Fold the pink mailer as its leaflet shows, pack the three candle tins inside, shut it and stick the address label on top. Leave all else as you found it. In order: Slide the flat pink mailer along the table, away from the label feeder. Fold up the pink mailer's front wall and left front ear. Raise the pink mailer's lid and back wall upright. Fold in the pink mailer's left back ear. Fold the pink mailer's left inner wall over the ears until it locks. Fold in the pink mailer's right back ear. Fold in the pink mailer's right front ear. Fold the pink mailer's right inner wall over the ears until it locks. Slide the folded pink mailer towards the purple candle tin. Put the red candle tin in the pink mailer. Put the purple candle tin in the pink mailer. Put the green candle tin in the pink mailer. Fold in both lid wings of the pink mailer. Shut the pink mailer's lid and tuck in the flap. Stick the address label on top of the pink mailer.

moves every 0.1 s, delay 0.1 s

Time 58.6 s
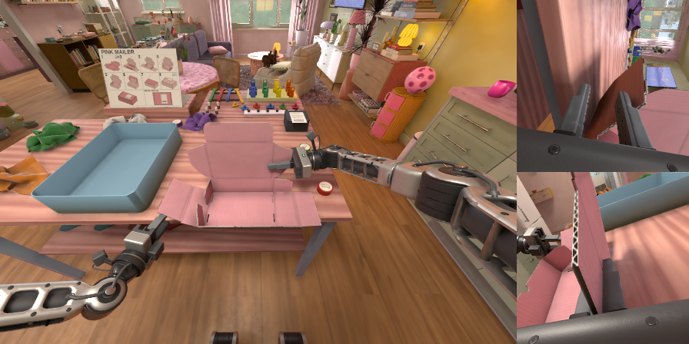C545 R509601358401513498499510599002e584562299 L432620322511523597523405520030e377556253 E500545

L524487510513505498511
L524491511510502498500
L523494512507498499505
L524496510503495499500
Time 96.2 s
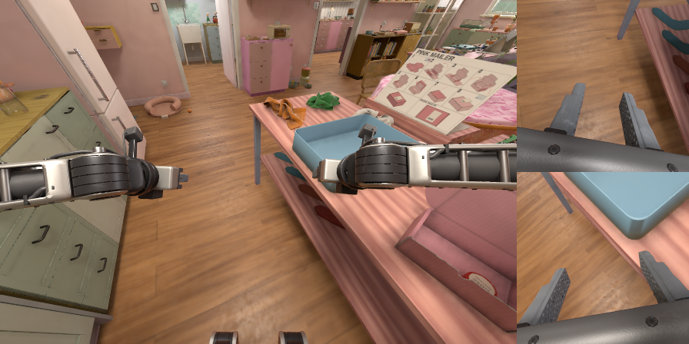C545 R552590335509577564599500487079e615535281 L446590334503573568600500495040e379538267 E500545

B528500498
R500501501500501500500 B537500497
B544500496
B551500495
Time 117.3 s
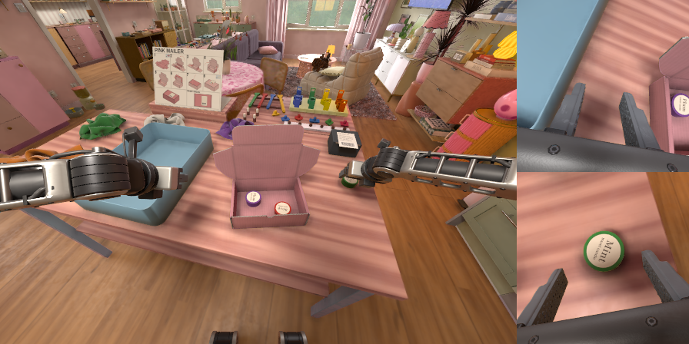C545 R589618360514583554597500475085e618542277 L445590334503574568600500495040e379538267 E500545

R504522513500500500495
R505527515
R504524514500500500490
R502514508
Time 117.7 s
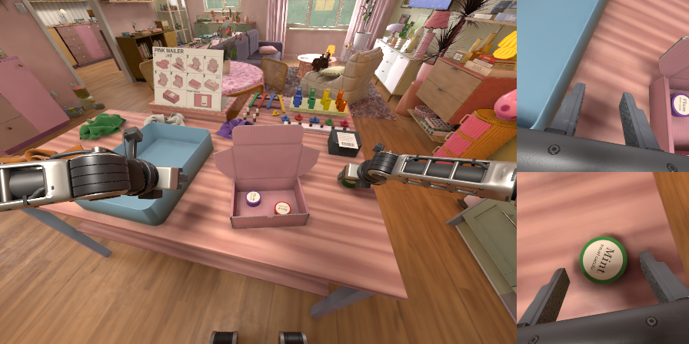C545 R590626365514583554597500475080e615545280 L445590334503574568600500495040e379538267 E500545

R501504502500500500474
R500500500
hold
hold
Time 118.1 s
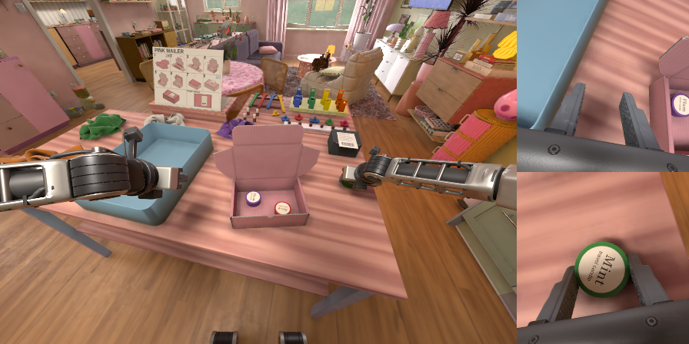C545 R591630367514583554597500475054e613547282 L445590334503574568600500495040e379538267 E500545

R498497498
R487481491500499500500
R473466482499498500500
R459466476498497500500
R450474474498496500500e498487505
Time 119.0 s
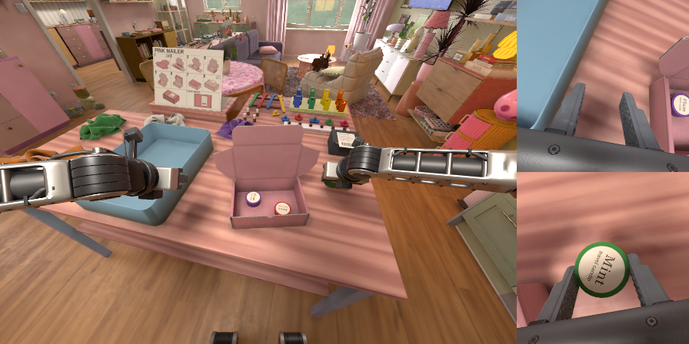C545 R562612351509585552599500484054e613540284 L445590334503574568600500495040e379538267 E500545

R440485487499495500500
R438494491498494501500
R438507493498494501500
R443520495499495500500
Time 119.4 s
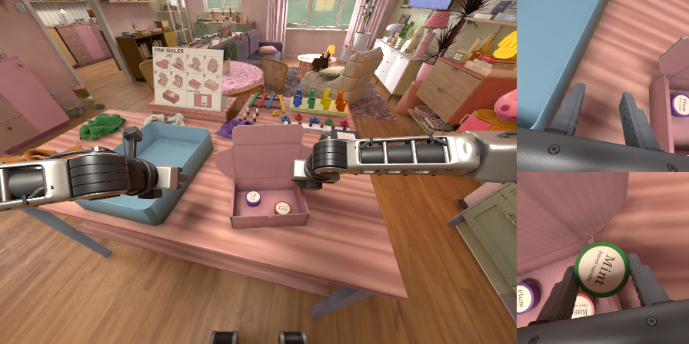C545 R535605345504586551600500492054e600540296 L445590334503574568600501495040e379538267 E500545

R462537504500497500500
R482546512500498500500
R495532510
R500511504
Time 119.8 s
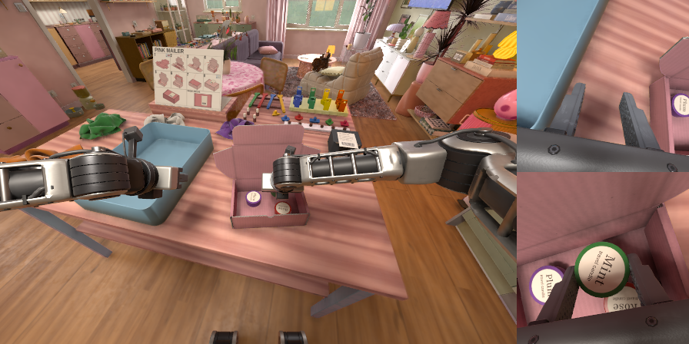C545 R518619346502587550600499497054e583549303 L445590334503574568600500495040e379538267 E500545

hold
hold
hold
hold
hold
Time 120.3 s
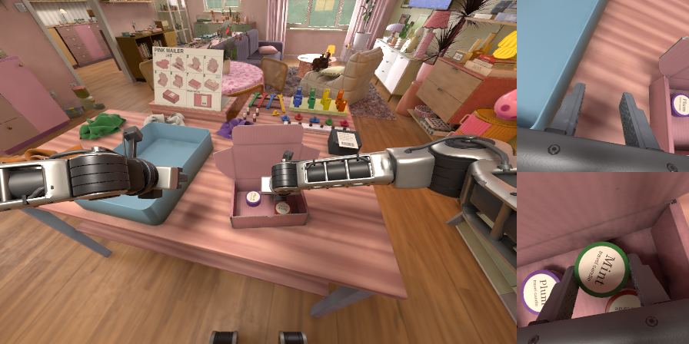C545 R518622347502587550600500497054e583550303 L445590334503574568600500495040e379538267 E500545

R501500501
hold
R501499500
hold
hold
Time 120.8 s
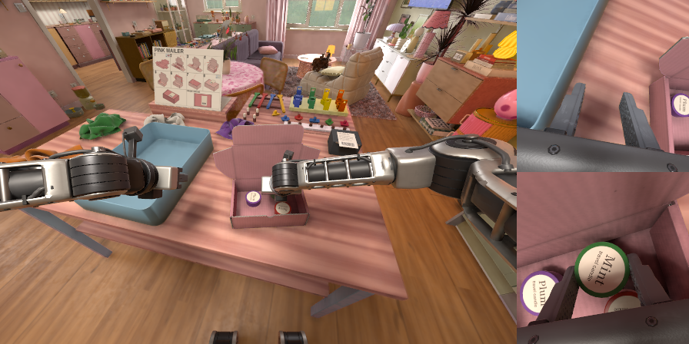C545 R518622347502587550600500497054e583550303 L445590334503574568600500495040e379538267 E500545

R500507501 L505496507493488492500
R500514501 L510492514486477484500
R500516502 L514491516483473482500
R500514501e496504500 L514490515482473482497
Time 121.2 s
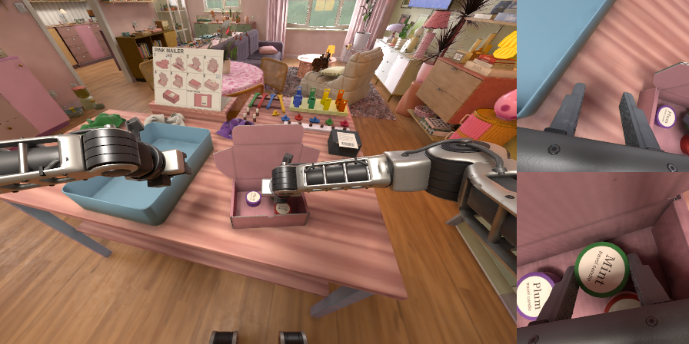C545 R518626348502587550600500497054e582552302 L448587338501582557597486518040e382538273 E500545

R500508500 L515489514483473482500
R500502501500500501512 L515488514483473482500
R500501500 L516489514483473482500
R500497499 L517489514483473482500
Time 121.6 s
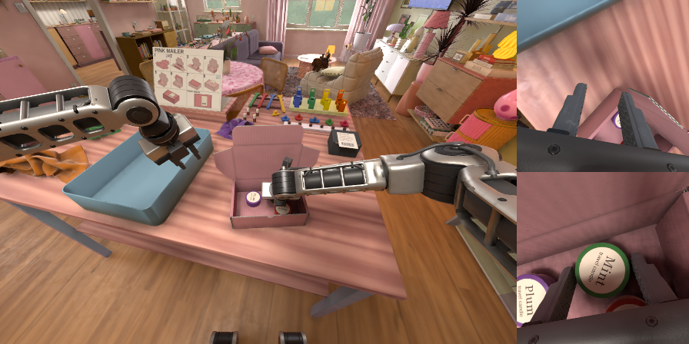C545 R518629348501587550600500497066e581553303 L455583344506594535574472561037e390536284 E500545

R500477493 L517489514483474482500
R501457487499501500497 L518490515483474482497
R509454485496506504500 L520494514482473483497e517501514
R519462486491513509495 L521498512482473483500e516504512
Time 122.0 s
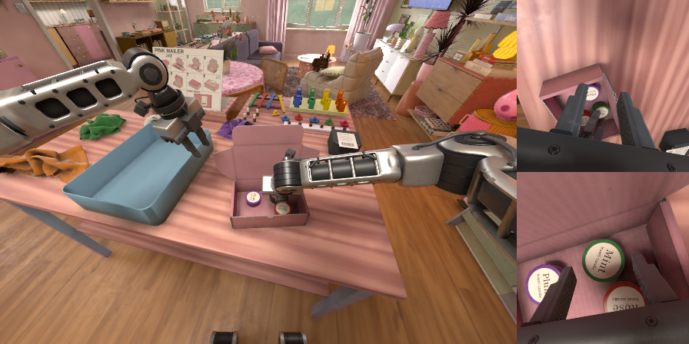C545 R518617344501587549600501496063e584549303 L463578351523596515535478591034e398537292 E500545

R529473491485519513500 L521502510482474483500e513509509
R536481495481524517495 L518506508483476484500e509512505
R538485500480526519500 L510505505490485490500e504508502
R538486503480526519496 L504501501
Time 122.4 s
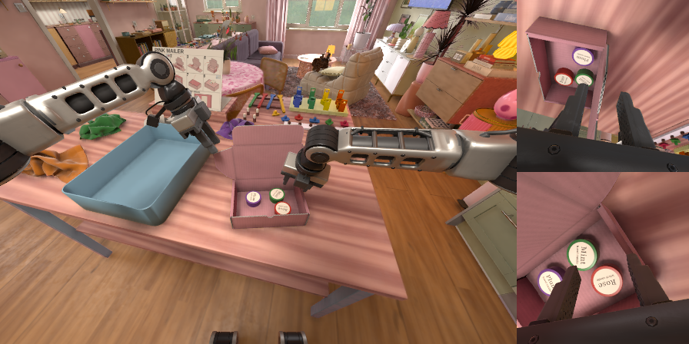C545 R532606341493596528591518463053e599543296 L471580355543590502495500600034e404540296 E500545

R537487504479525518500
R536486504479525518495 L499501500500500500500
R535486507480525519500
R532485511481525519495 L500500500
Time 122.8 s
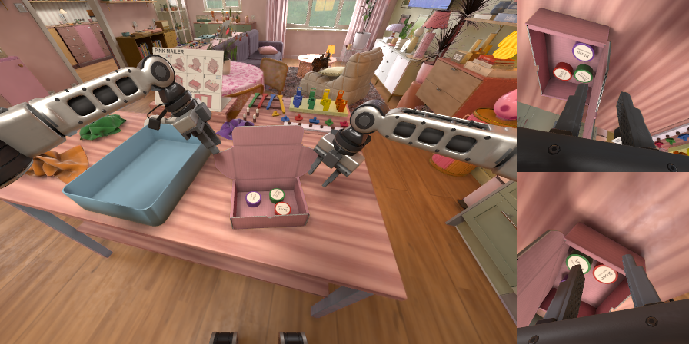C545 R548600343471596505563523425044e610542286 L471580355544590502493501600034e404541296 E500545

R524484517481525520500
R514484524481525520495
R500484530481525520500
R490484531482523519500
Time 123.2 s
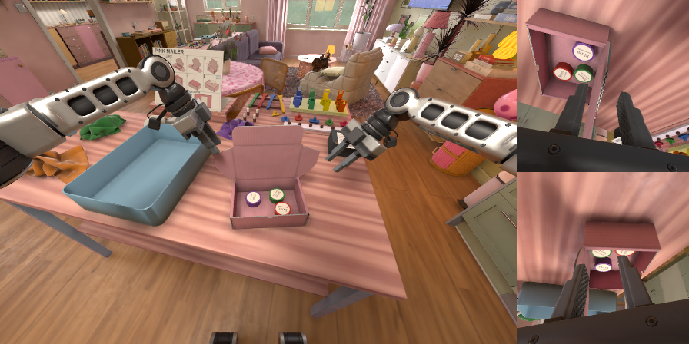C545 R557592352443582495523510403034e611544285 L471580355544590502494501600034e404541296 E500545

R491490520489514512500
R497497507
hold
hold
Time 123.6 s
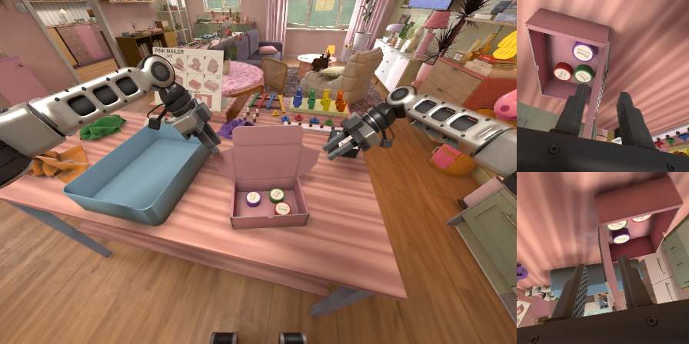C545 R554589359431572495506499400034e605546290 L471580355544590502494501600034e404541296 E500545

R500501500500500500500
hold
R495505500500500500494 L502504500500500500494
R487514500501501500500e499503501 L506512501
R480521499501502500494 L508517501501499500494
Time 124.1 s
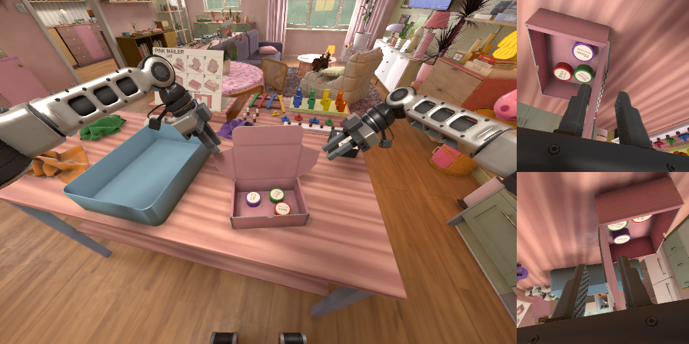C545 R554590359431572495506499400028e605547290 L472581355544590502494501600028e404541297 E500545

R479521499 L508518501
R484516499501501500478 L506514501501500500478
R492508500 L503507501
R497503499500500500500
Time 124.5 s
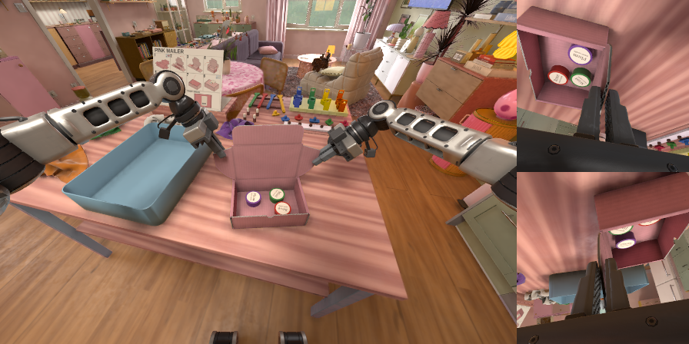C545 R546597358431572498503500400002e604549291 L475587355544590503493500600002e406544297 E500545

hold
R497503499500501500500 L502503501500498500500
R497503498500503500500 L502503500500496500500
R497504496501511500500 L502503497501488500500
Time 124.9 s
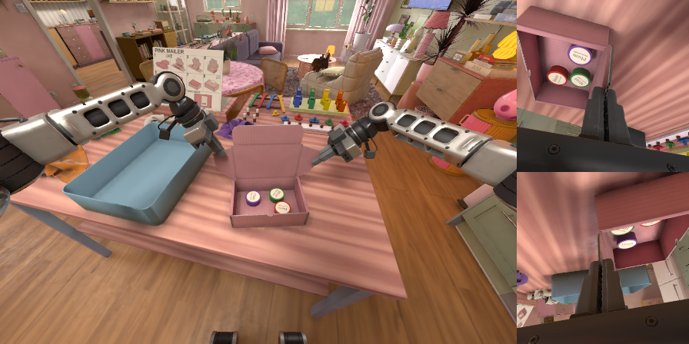C545 R546597358431572499501500400002e604550291 L475587355544590504491500600002e406544297 E500545

R497505491502523500500 L503503493502477500500e484498489
R496505487503529500500 L504503490503472500500e483497488
R495505488503526501500e524489473 L505503490503474499500e488497491
R494505491502522501500e516487482 L505504493502477499500e493500494
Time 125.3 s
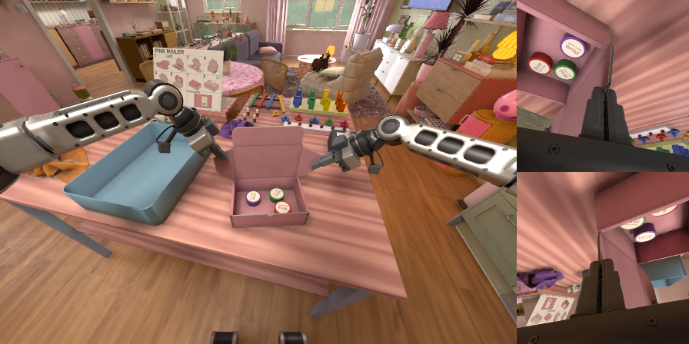C545 R545598355434571526468504405002e615548280 L476587352540589522459496591002e400543294 E500545

R494506492502521501500 L505504494502479499500e498508497
R494506491502521501500 L505504493502480499500e500516497
R494506492502520501500e504501492 L505504493502481498500e503518499
R493506493502518502500e502511494 L505504495502481498500e507519500
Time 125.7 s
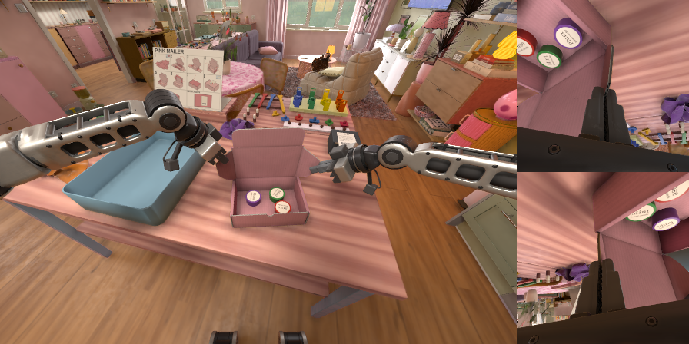C545 R543598350445567549439507421002e621543273 L477588349532587538433493573002e398546291 E500545

R493506494502517502500e499519495 L505504496502481498500e508519501
R493506494502518502500e497525495 L505504495502482498500
R493507494502518502500e494530496 L505504495502482498500
R492508493503522503500 L507505493504477497500
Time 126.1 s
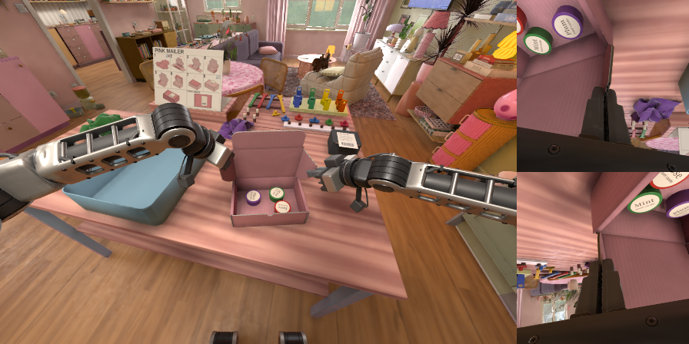C545 R541599347459563566419508442002e621551269 L478588346522583551414492551002e400553291 E500545

R489509493505528505500 L508506492506472495500
R488510493507531507500 L509508490508469493500
R488511493511532509500 L509510488511468492500
R490513493515528510500 L508513486515473492500
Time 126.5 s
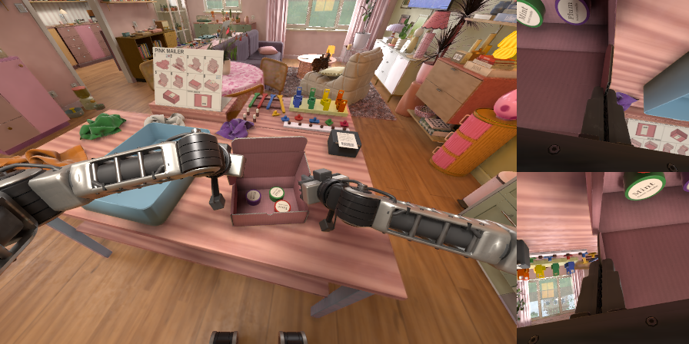C545 R536601344486550585402504482002e613568270 L482590342503574567400496509002e408560294 E500545

R496517493522515507500e478534487 L505518483521486495500
R501517492523503502500 L502519482522497499500
R502510494513500499500 L501512488512501500500
L500504496502500500518
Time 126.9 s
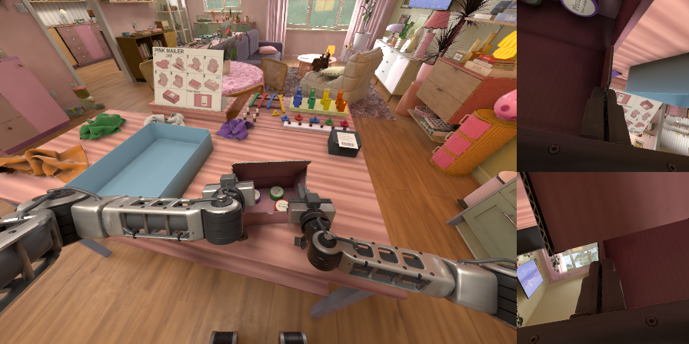C545 R535607340499520598400496500002e603584265 L483596335494549587400502492002e415571292 E500545

R500501501 L500502499499500499500
hold
hold
L501496496498501501503e500495503
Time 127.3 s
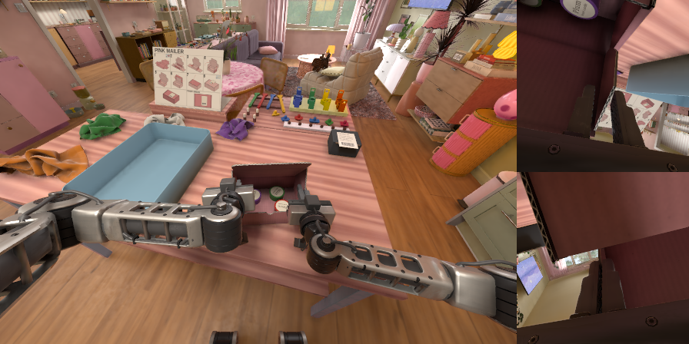C545 R535607340500520598400497500002e603585264 L484596335494549587400503492020e415572291 E500545

L507484482495506504500e504491508
L515473471490513508506e508487513
L522467474484522514500e511477519
L525464481479530519507
